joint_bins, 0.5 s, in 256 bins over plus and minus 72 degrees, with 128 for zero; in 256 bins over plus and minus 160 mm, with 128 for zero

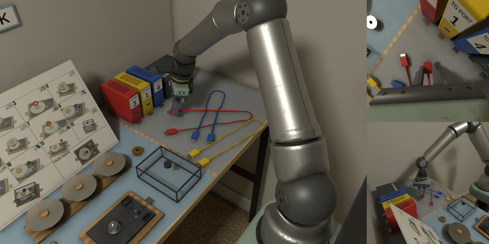R joints 37 36 15 97 3 44 -73, 564 -198 46, 14 15 -98, 72 -69 0, 20. Torso joints 438. Base. Camera -43 452 725, 51 -58 -64, -78 -63 -5

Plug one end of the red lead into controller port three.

130 139 112 102 136 135 162 0 128 128 128 128
